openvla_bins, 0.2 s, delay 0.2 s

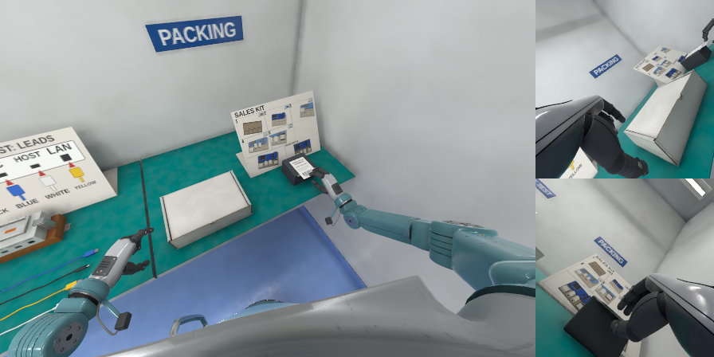R 192 -2 753, -44 -26 86, -24 -89 -39, 20, tips 16 29 124, 21 64 125, 4 64 125. L -345 195 512, 3 14 99, -5 99 -13, 51, tips 15 -2 124, 15 -92 126, 7 -44 74. Base. Head -12 50. Camera 656, 0 -64 -77

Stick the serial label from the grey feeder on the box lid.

126 124 131 128 128 128 36 128 129 128 128 127 128 128 127 128 128 128 128 128 128 128 136 128 128 128 128 128 128 128 128 128 128 128 128 128 128
